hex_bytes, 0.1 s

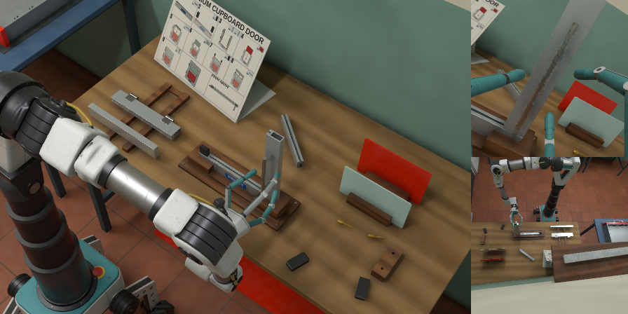R 82 1384 988, 57 0 82, 82 2 -57, 79, tips 0 -46 199, 40 23 200, -40 23 200. Base. Camera 1569, 0 79 61, 100 0 0

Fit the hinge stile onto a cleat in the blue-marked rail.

8007FE7DF8008008008AC800800800800800800800800800800800800
